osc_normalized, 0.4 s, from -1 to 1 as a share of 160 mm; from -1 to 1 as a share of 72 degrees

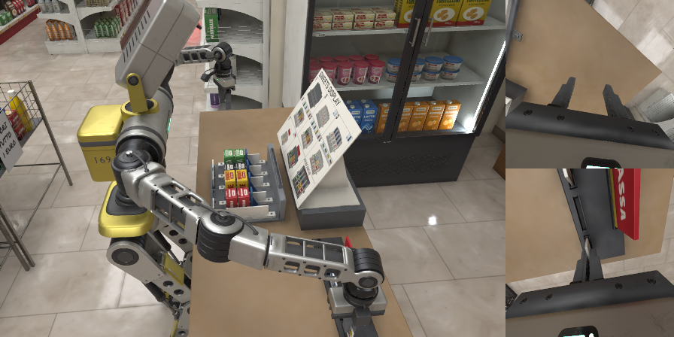R 528 -517 51, 0 0 -100, 100 -1 0, 3. L 279 404 151, 0 0 -100, -37 93 0, 53. Base. Camera 276 -941 844, 7 79 -61, 100 -9 -1

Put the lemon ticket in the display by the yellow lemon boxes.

[-0.335, 0.152, 0.235, 0.000, 0.000, 0.000, 1.00, 0.000, 0.000, 0.000, 0.000, 0.000, 0.000, 0.04, 0.000, 0.000, 0.000]
